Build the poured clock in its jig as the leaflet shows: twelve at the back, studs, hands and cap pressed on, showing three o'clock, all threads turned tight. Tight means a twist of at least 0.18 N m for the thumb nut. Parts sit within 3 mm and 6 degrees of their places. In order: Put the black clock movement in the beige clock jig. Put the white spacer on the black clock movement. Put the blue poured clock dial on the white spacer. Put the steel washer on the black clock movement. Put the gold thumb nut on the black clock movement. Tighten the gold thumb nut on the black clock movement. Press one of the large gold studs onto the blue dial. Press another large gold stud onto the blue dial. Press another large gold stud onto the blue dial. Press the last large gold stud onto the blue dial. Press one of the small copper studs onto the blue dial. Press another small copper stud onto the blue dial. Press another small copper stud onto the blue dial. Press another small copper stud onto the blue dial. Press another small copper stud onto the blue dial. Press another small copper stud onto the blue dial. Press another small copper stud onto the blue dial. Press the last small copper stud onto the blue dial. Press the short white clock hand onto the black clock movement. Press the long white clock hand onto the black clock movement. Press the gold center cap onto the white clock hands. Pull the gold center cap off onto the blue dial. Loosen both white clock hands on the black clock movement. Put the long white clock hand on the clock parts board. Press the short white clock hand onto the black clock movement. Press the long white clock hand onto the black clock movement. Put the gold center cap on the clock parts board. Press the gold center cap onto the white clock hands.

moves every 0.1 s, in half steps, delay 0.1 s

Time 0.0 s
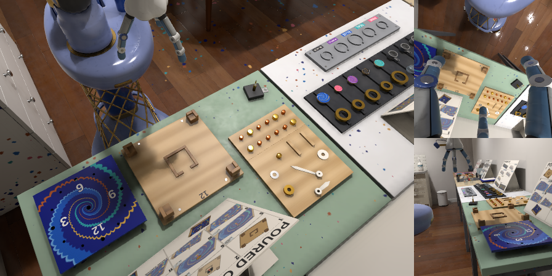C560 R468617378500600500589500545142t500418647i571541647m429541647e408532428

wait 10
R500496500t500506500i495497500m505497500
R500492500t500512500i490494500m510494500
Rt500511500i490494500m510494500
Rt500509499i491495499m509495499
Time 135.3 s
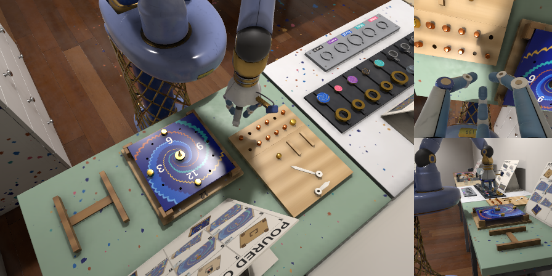C560 R526661358499600500403499475025t500479647i518510646m482510647e522538413

R628510518501490497500
R627516516501490497500
R618524515499490498500
R605534515499492498500
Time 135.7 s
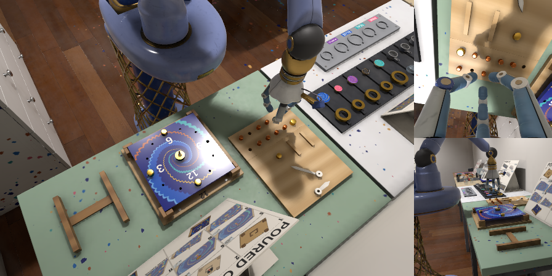C560 R554664362499600500405499468025t500479647i518510646m482510647e532547420

R572538509501494497500
R539538502
R514524498499498496500
hold
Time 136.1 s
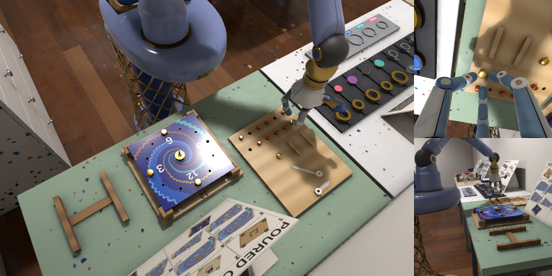C560 R567671364499600500406499465025t500479647i518510646m482510647e540557421

hold
hold
hold
R498510501
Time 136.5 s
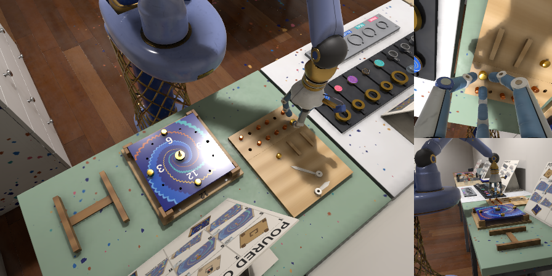C560 R567672363500600500407500464025t500479647i518510646m482510647e540558421

R498522501t500503500i498499500m503499500
R499524498t500505500i496498500m504498500
R499518498t500505500m505498500
R500510500t500504500i496497500m504498500
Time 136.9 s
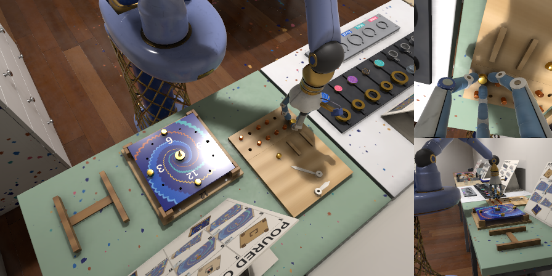C560 R567676363500600500407500464019t500483647i516509647m485509647e541559419

Rt500502499i497498499m503498499
Rt500505497i494496497m507496496
Rt500506497i494496496m507495495
Rt500507497i493496496m508495496
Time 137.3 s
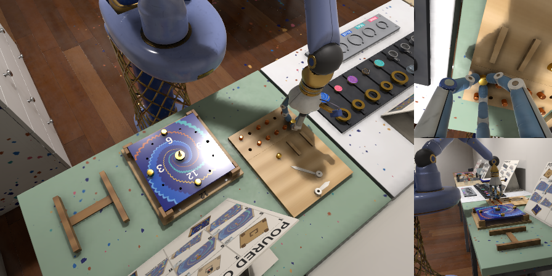C560 R567677363500600500407500464015t500485646i513508646m487508647e541560419

Rm507495497
R500496500
R497480499t500506498
R488462495e488480510
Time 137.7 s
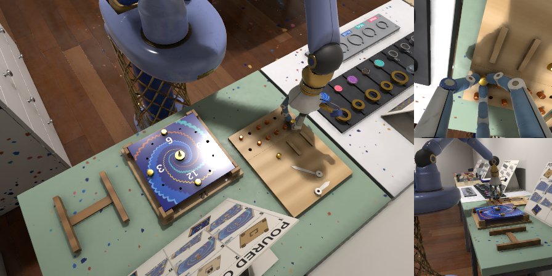C560 R567676363500600500407500464014t500485646i513508646m487508646e541560419

R456454487
R423454476
R400466469
R386480465t500507497i492495496m509494495
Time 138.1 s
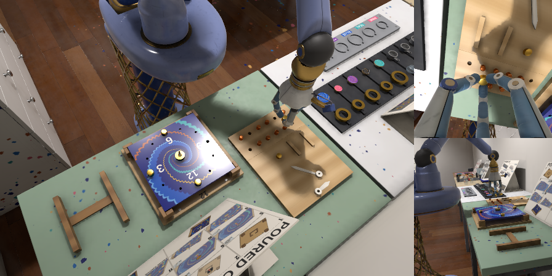C560 R558668361501600499407501464014t500485646i513508646m487508647e536552419

R381490462t500508496i491495496m510493494
R377496462t500509496i491494495e466474454
R379500463t500508496i492495496m509494495
R382500464i491495495m510493494
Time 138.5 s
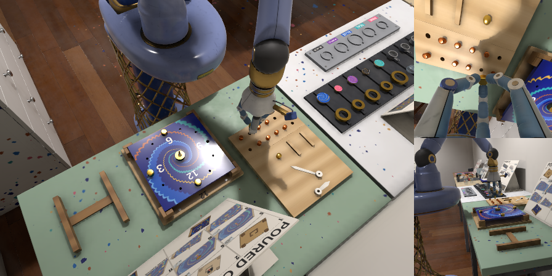C560 R529665352501600500407501464013t500485646i513508646m488507646e527544410

R387500467t500507497i492496496m508494495
R396498470t500506497i494496497m507495496
R419500475
R448500483
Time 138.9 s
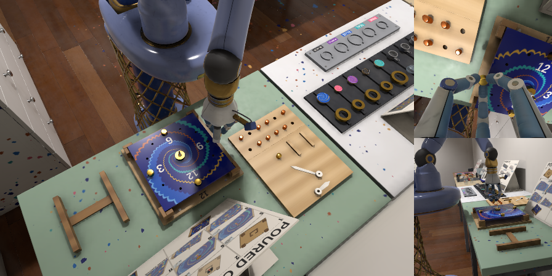C560 R506665345501600500407501464013t500485646i513508646m487508646e518540398

R474500491
hold
hold
hold
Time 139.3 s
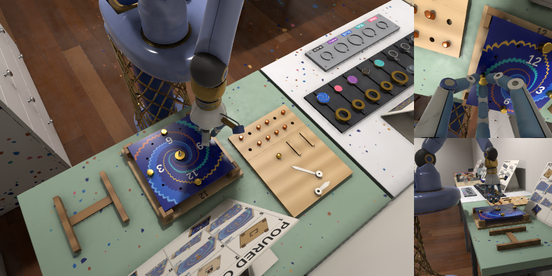C560 R501665344501600500407500464013t500485646i513508646m487507646e515540394

hold
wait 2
R498504501
R497510499
R497512499
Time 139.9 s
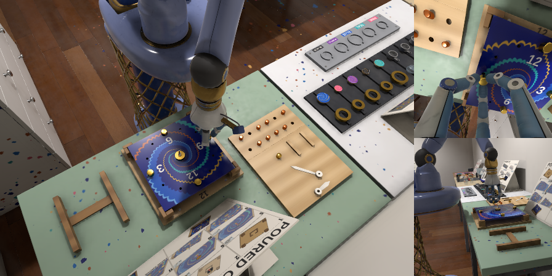C560 R501666344500600500407500464013t500485646i513508646m487507646e515540394

R499514498
R500514500
R500512500
hold
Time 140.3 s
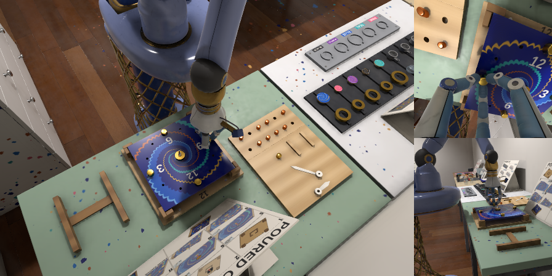C560 R501669343500600500407500464013t500485646i513508646m487507646e516542391

R498502501
hold
R500500500
Rt500508497i492495496m509493495
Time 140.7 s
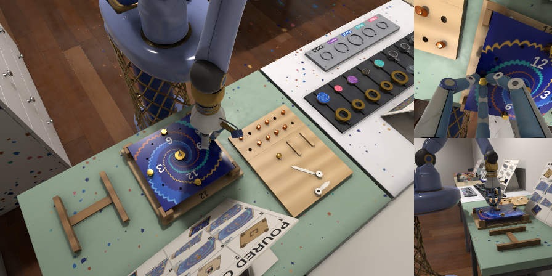C560 R501670343500600500407500464013t500485646i513507646m487507646e516542391

R500504500t500514493i484491491m517489489
R500508500t500520488i477487484m524485482
R499514498t500520488
R500518500t500521488i476486483m525484481
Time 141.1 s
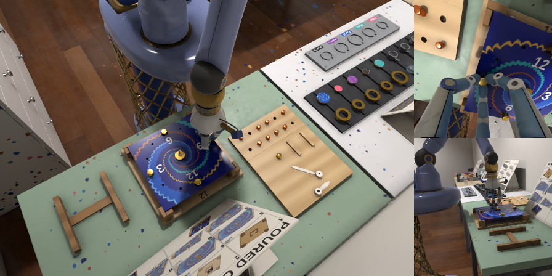C560 R501671343500600500407500464012t500486646i512507645m488507645e516543390

R500516500t500523486i474484480m528483478
Rt500519489i478487485m523486484
R500506500t500507497i492495496m508495496
R500498500t500499500i501500500m499500500
R500496500t500499500i501501500m499501500
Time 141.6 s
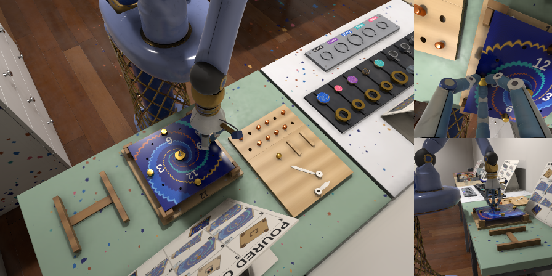C560 R501671343501600500407500464012t500486645i512507645m488507645e516543390

Rt500498500i501501500m499501500
Rt500498500i501501500m499501500
Ri502501500m498501500
hold
Rt500499500
R500496500i502500501m499501501
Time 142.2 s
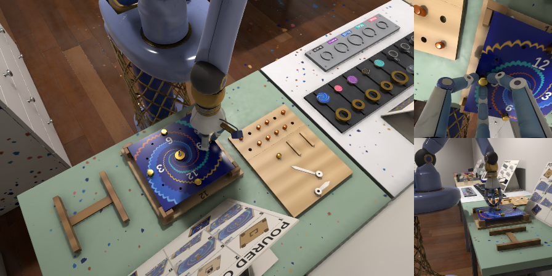C560 R501670343500600500407500464020t500482646i515509646m484509646e516543390

R504482501t500503499i497497499m504498499
R516468503t500501501i500500501m500500501
R552468511t500504498i494497497m506496497e522492550
R588480518t500498501i501501501m499500501
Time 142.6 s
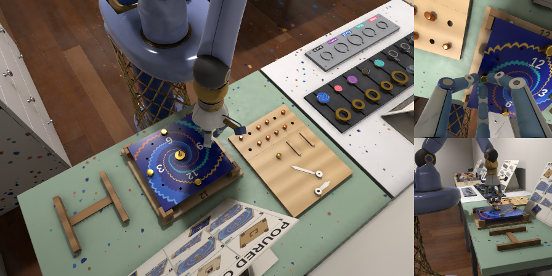C560 R503666344501600500407500464017t500483646i514508646m486509646e516541393

R602502522t500499501
R593524523
R563536514
R532538507m499501500
